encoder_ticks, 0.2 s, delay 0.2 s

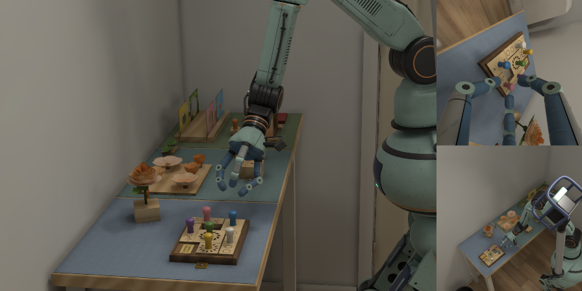R joints -20 34 125 -64 -39 54, 402 318 897, 22 72 -66, 75 30 58, 34, tips 0 -25 146, 22 12 146, -22 13 146. Torso joints 285. Base. Camera 116 1807 1502, 20 -93 -32, -98 -19 -4
1819,2436,3471,1319,1602,2667,34,0,-25,146,22,12,146,-22,13,146,285,0,0,2048

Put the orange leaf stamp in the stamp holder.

1826,2354,3541,1460,1711,2416,35,0,-25,146,22,13,146,-22,13,146,285,0,0,2048
